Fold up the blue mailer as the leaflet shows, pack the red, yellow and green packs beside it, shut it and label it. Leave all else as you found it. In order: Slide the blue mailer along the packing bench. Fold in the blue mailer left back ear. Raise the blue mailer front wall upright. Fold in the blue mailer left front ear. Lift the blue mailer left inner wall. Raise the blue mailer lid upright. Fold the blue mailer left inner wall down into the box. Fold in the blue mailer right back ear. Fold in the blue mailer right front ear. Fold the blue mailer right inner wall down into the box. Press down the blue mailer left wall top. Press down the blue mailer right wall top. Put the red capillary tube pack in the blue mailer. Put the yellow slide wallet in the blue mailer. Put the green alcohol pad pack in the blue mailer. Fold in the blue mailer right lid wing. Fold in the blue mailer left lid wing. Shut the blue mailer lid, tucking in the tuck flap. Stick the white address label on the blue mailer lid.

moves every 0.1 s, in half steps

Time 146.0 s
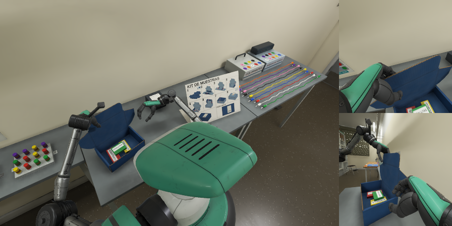C547 R473699424461568438409460513026t515526624i521567625m504567625r488568621l473570609e569698394 L419678395520595526569505428028t515474624i521432625m504431625r487431622l473429609e415673289

R487484543457542460500 L547504544482498519500t500495500i500505500m500505500r500505500l500505500
R482486548457544465500 L519500518t500496500i500505500m500505500r500505500l500505500
R466490555457544478500 Lt500496500i500505500m500505500r500505500l500505500
R448496564456546496500e468494508 L499500498t500496500i500505500m500505500r500505500l500505500
R432502553460544510500 Lt500496500i500505500m500505500r500505500l500505500
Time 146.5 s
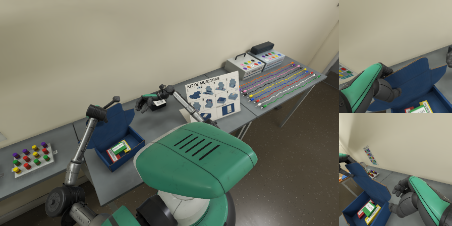C547 R465696438449550430418497557026t515526624i521567625m504567625r488568621l473570609e565693399 L425679400511598518570506428013t515467624i521440626m504440625r487439622l472437609e419669298

R424508531470538516500 Lt500496500i500505500m500505500r500505500l500506500
R430506497482524513500 Lt500495500i500506500m500505500r500505500l500506500
R443504467t500499500i500501500m500501500r500501500l500501500 Lt500495500i500506500m500505500r500505500l500506500
R473500460t500497500i500502500m500503500r500503500l500503500 L499504498t500495500i500506500m500505500r500505500
R508500470t500499500i500501500m500501500r500501500l500501500 L499512498t500497499i500503499m500501500r500505500l500504500
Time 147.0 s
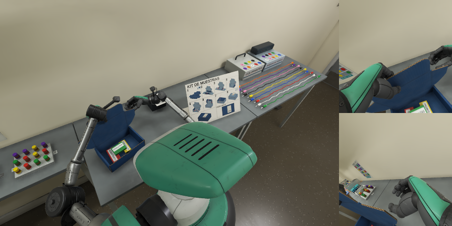C547 R449697437434535434430501571028t515525624i521568625m504568625r487569621l473571609e558698395 L425679400511598519570506428000t515462625i521447626m504447626r487447622l472446610e419670298

R527498478t500496500i500504500m500504500r500504500l500504500 L501514497t502480491i499511495m500504497r500505500l500504500
R527498477t500498500i500501500m500501500r500501500l500501500 Lt504464480i498518490m501508494r501505498
R519498474t500492500i500505500m500505500r500505500l500505500 L500506500t506457473i497523488m501510494r502508496l501503499
R513498470t500496500i500501500m499500500r500500501l500501500 Lt506458474i498521489l502504498
R505498467t500490500i500505500m500505500r500505500l500505500
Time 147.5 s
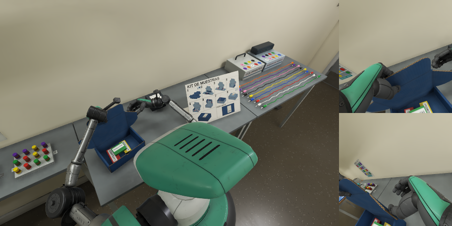C547 R455696431433535434430501572035t515523624i521573625m504573625r487573622l473575609e567701393 L426680400511598519569506428000t516460624i521449625m504448624r488448622l472448610e419670297

R499500465t501493500i500501500m500501500r500501500l500501500 Lr501507496
R489500463500496500500t501487500i500505500m500506500r500506500l500505500 Li498522488
R483500464t501491500i500501500m500501500r500501500l500501500
R476500467498496501500t502486500i500506500m500506500r500506500l500506500
R473500471498494501500t502495501i500499500m500498500r500499500l500501500
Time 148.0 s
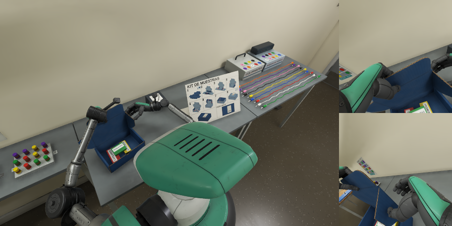C547 R452696422435535433429501570049t514513624i521577625m504578626r487578622l472580610e568702391 L426680400511598519569506428000t516460624i521449625m504448624r488448622l472448610e419670297

R472500473t501504501i500495500m500495500r500495500l500497500
R476500476502496499500t500506501i500495500r500495500l500497500
R477498480t500506500i500495500m500494500r500495500l500497500
R479500483500498500500t500505500i500495500m500494500r500495500l500497500
R481500487t501500500i500495500m500494500r500495500l500497500
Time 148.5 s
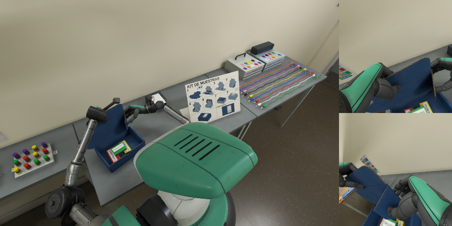C547 R446696416437535430426501567038t514517624i521571626m504570626r487572622l472577610e564703391 L425680400511598519569506428000t516460624i522449625m504448624r488448622l472448609e419670297

R482500489501498502500i500494500m500494500r500495500l500496500
R482500491i500495500m500494500r500495500l500496500
R486502493500500500500i500494500m500494500r500495500l500496500
R489500496i500494500m500494500r500495500l500496500 Lt505460476m500509496l502503499
R490500498i500494500m500494500r500495500l500495500
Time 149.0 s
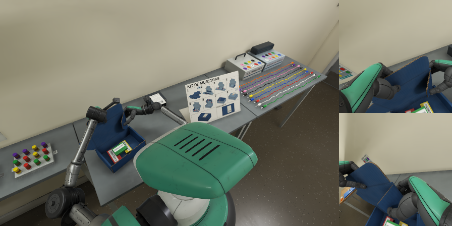C547 R442696414438535430425501566031t514515625i521562626m504560626r487564622l472571610e561703391 L425680400511598519569506428000t516459624i522448625m504448624r488449622l472449609e419670297

R492500497i500494500m500494500r500495500l500495500
R494500496i500494500m500494500r500495500l500494500
R495500498i500494500m500494500r500495500l500494500
R495500498t501506499i500494499m500498499r500494500l500493500
R496500495t502525495i499490495m501495496r500492500l500490500
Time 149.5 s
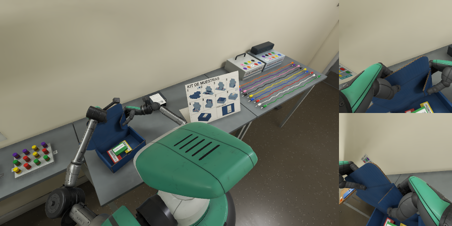C547 R441696414438535430425500567023t514516624i521554626m504553626r487555622l472561610e560703391 L425680400511598519569506428000t516460624i522448625m503448624r488449622l472449609e419670297

Rt504541487i499483491m501491494l500490500
R498500496t505543482i498478488m501488493
Rt503530486i496480488m501489494
Rt503533485i493476488m501485494r501493497l501497499
Rt503533484i496474487r502492496
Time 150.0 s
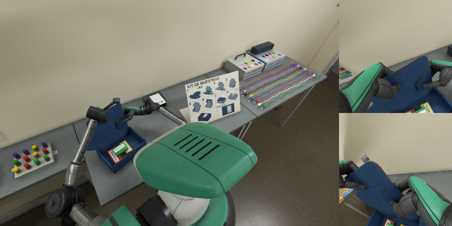C547 R440696414438535430425500567003t516532622i521550624m507550624r487550622l472551609e559703391 L425680400511598519569506428000t516460624i522448625m503448624r488449621l472449609e419670297

Rt504534484
Ri497475486l500499500
hold
Rt505536483r500496498
Rt504534485i498478488m502488493
R503500492499496498500t502516495i499490495m501495497r500498499
R508500488499494498500t500499500i501500500m499500500r501500500
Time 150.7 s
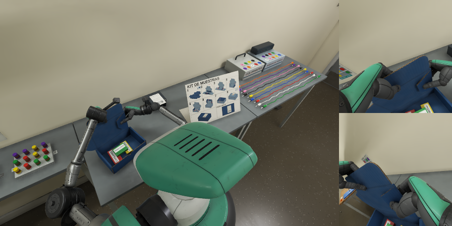C547 R441696414438535429425500566003t515531623i521549625m504548625r488547621l473549609e559703391 L425680400511598519569506428000t516460624i522448625m503448624r488449621l472449609e419670297

R512500492500494500500t500499500i500501500m499501500r501501500l500502500
R515500500t500498500i499501500m500501500r500502500l500503500e513494505 Lt503464480i498520490m501507496r501506497
R519500507t500498499i499500499m500502499r500503500l500503500 L501498502t501482493i499509496m501503498r500503499l501502499
R525498515t500497500i500501499m500502499r500504500l500504500 L498492501t500501500i501500500m501500500r500499500l500500499
R529498524t500493501i500514500m500509498r500515500l500514500 L496490500i501499500m500499500l500499500
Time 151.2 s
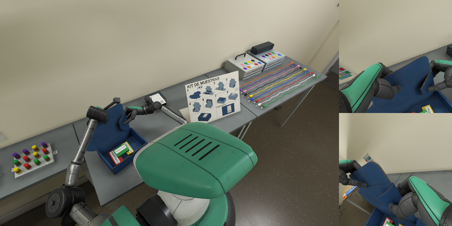C547 R445696414440534428423500564014t515525623i521556626m502553625r488552621l473553609e562702391 L426680400512598518569505428000t516462624i522448625m503448625r487449622l472448609e419670297

R530500528499502498500t500489501i500517498m500517499r499517500l500519500 L497492499t500501500i500498500m499498500r500498500l500498500
R547496544501504497500t500490501i500516498m501517499r500511500 Lt500500499i500497500m499497500r500498500
R570486565505504496500t500497500i500505499r500506500l500509500 L501498497t500502499i500496500m500496500r500496500l500496500
R564454558522504485500t500503500i500500501m502503501r500504500 L480496472509498491500t500509500i500490500m500490500r500492499l500486500
R538416529540504473500t500506500i500497501m501499501 L449490433521496479500t499511500i499488500m501488500r500487500
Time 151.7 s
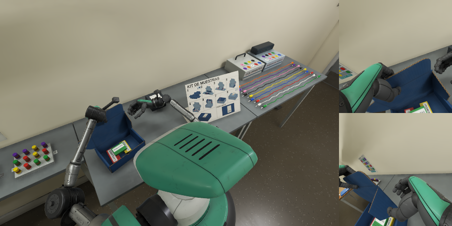C547 R458692427440542432425500566041t515516624i521572625m504573625r488569621l472573609e570697395 L424679398514597521570506429010t516466624i522442625m503442625r488443621l472441609e418671295

R494398501549504464500t500506501 L426486407530498470500t499507500r500490500
R458404484552506460500t500505500i500499500m500498500 L419488401533500467500r500494500l500495500e478538367
R432432463550506461500m500499500 L422502408531506466500e490532368
R418468437545504464500 L429516414529510467500t500501501r500499500
R417496420538504467500 L447542419522518468500
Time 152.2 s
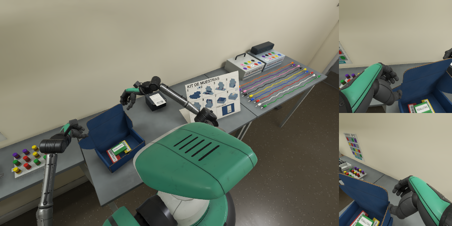C547 R448675421461584464427496569032t515523624i521570625m504570625r488571621l472573609e557679407 L405678375541579545570504429026t515474624i521433625m503433625r487433621l472431609e413682261

R422504417534502469500m500499500r500499500l500499500 L465568424517528470500
R430506420531502472500t500504500i500496500m500495500r500495500l500495500 L478586429515532471500
R436508428527502477500 L482590433516532473500
R456506452519500484500t500504500i500496500m500495500r500495500l500495500 L489562452511524482500
R482502480t500504500i500496500m500495500r500495500l500495500 L498526481
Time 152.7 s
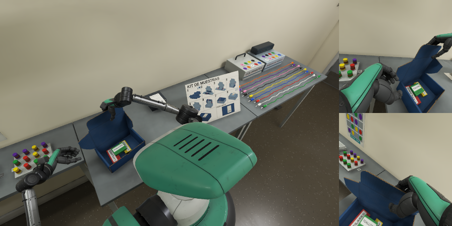C547 R431677403482598488428495569023t515527624i521566625m504565625r488565622l472568609e532671404 L399697356569559542551501414027t515474625i521433625m503433625r488432621l472430609e420691245

Ri500496500m500495500r500495500l500495500
R503500503498500501500t500504500i500495500m500495500r500495500l500495500
Rt500504500i500495500m500495500r500495500l500495500
R499498498t500504500i500495500m500495500r500495500l500495500
Rt500504500i500495500m500495500r500495500l500495500
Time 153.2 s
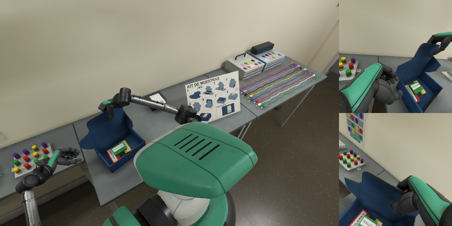C547 R430677403483598488428495569010t516533624i521559625m504557625r488557622l472560609e531671404 L399698356570559541550500414027t515474625i521433625m503433625r488432621l472430609e420691246

R502500499t499504500i500495500m500495500r500495500l500495500
R503506501t499504500i500495500m500495500r500495500l500495500
R501512502t500504500i500495500
R500512500t500505500i500496500m500499500
Rt501512496i499494497m500497498r500496500l500495500
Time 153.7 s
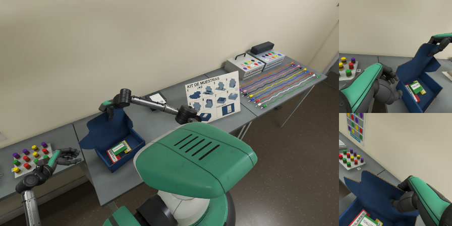C547 R431679403482598488428495569000t515537625i521553626m504552626r488551622l472553609e532672404 L399698356570559541550500413027t515474625i521433625m503433625r488432621l472430609e420691246

Rt503528487i498486493m501492496r501496498
Rt506540476i498479488m501488493r501493497
Rt506540475i499478488m501488493r501493496l502497499 L498500501
Rt506540475i499476487m500487493r501494497 L476500520504498494500
L448500550509494485500
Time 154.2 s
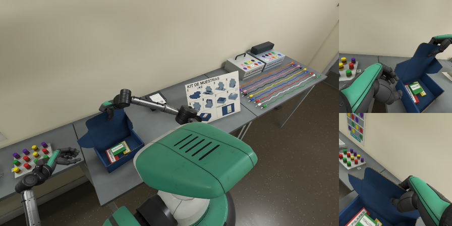C547 R431679403483598488428495569000t517540624i521552625m508551625r487549621l473548609e532672404 L397698358570558542551500414027t515474625i521433625m503433625r488432621l472430609e420691248

Rm497487493 L435502570514484478500
Rm497486492r501496498 L437504573520470471500
L464504565520470476500
Rt504539476m502488494 L500504557512478483500
L525502550507488490500
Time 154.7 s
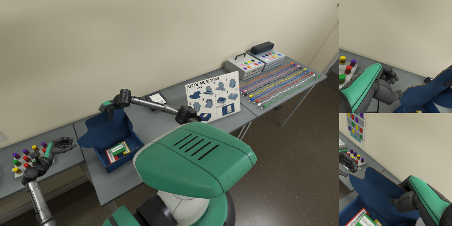C547 R430679403482598488428495569000t516540624i521552625m502550625r488549621l473548609e532672404 L386698376570536562566499425027t515474625i521432625m503433625r487432621l472430609e421696264

L539502541503494497500t500501500i500499500m501499501r500499500l500499500
L542504520t502505500i500498500m501497500r500497500l500497500
Rt506540475 L540506497t505509502i500499500m500499500r500499500l500499500
L539504484t507519504i500496500m500496500r500496500l500496500
L541504483t508522505i500499500m500499500r500499500l500499500
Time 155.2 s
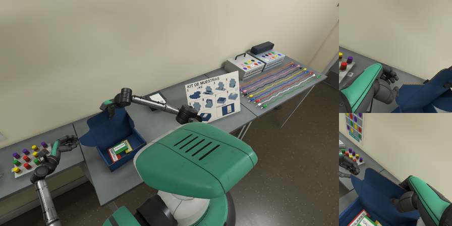C547 R432678405483598489428495569000t515540624i521552625m502550625r488549621l473548609e533672404 L392698377568534565569500428018t510463620i521430625m504430625r487430621l472428609e423698261

L548506489t510529504i500495500m500495500r500495500l500495500
L554506497t511525504i500499500m500499500r500499500l500499500
L549506506t510519500i500494500m500494500r500494500l500494500
L538500507500500500500i500496500m500496500
L536500507500502500500t504505499i500494500m500494500r500494500l500494500
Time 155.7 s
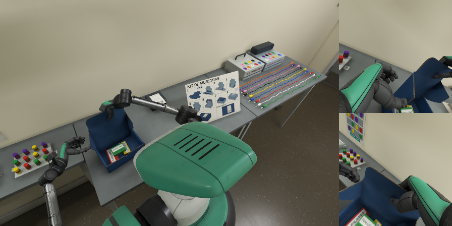C547 R431679404483598488428495569000t516540623i521552625m502550625r488549621l473548609e532672404 L402698376569534564568499427059t520497624i521424625m504424625r487423621l472421610e426701255

L536498512500504500500t502503500i500494500m500494500r500494500l500494500
L533498520500504500500t500501500e500498509
L527498525500504500500t498503500i500501500m500501500r500501500l500500499e498498514
R500500500 L524500524500504500500t496494500i500505500m500505500r500505500l500504500
L523502520500504500500t496493500l500504500
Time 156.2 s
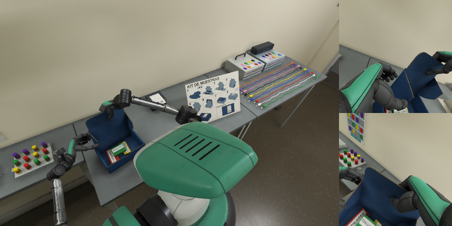C547 R431679403483598488427495568000t516540623i521552625m502550625r488549621l473548609e532672404 L410698380572534561565499424062t518498624i521421625m504421625r487421621l472418609e426701257

L520500519t497493500i500505500m500505500r500505500l500505500
L516500519500502500500t498493500i500505500m500505500r500505500l500504500
L515500517t499493500i500505500m500505500r500505500l500505500
L512500516500502500500t499493500i500505500m500505500r500505500l500505500
L508500516t499499500i500505500m500505500r500505500l500505500
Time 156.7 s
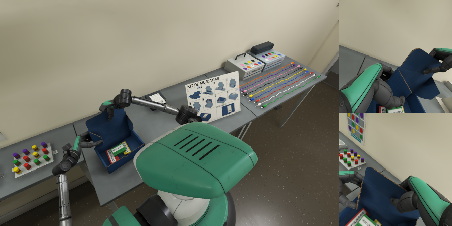C547 R431679403482598488427495569000t516540623i521552625m502550625r488549621l473548609e532672404 L415698385573534559563499422045t516489624i521429625m504429625r487428621l472425609e426701261

L507500515i500505500m500505500r500505500l500505500
L505500511i500505500m500505500r500505500l500505500
L504500509i500505500m500505500r500505500l500505500
L503500507i500506500m500505500r500505500l500505500
Rt504540476m503488493l502499499 L504500505i500500499m500505500r500505500l500505500
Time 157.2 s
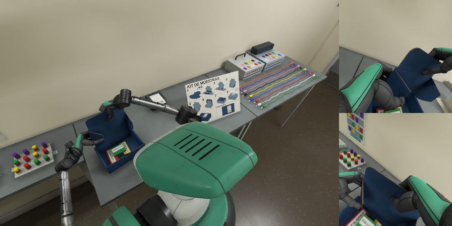C547 R431679403483598488427495569000t516540623i521552625m502550625r488549621l473548609e532672404 L416698388573534559563499422039t515490624i521436626m504436625r487437622l472433609e426701264

L504500505t501483499i500506498m500502499r500504500l500506500
Lt503466494i499514495m500505497
Rt503540475m497487492l499500500 L503498503t504454485i499522491m500510495r501506498
Ri497477488l499500500 L503498503t503466487i499522490m501511495r501506498
Lt502477489i499526488m501512496l500502500
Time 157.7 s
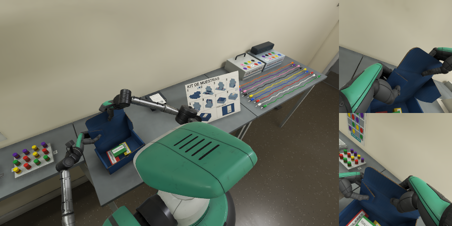C547 R431679403483598488427495569000t517540624i521552625m507550625r488549621l474549609e532672404 L416698389573534559563499422003t516462620i519443623m504443622r488444620l472439609e426702265

Rl501499500 Lt502477490i500528488l500507500
Lt503475488i501529487m500512496l500508500
Lt502473487i498529486m500512496r500502500l500508500
Rm498486492r501495497l502498499 Lt502472486i498528485
hold
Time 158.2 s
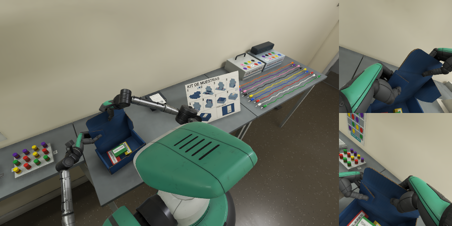C547 R431679403483598488427496569000t516540624i522552625m506550625r488549621l474549609e532672404 L416698389573534559563499423003t517465622i521447625m505448624r488447620l472449610e426702265

L504504500t502470485m500511494r500502499
Rt504540475i497478488m500487492 L504510500
L504512500
hold
Rm501488493
hold
Rt503537480i498480490m501489494r500496498l502499499 Lt500471486
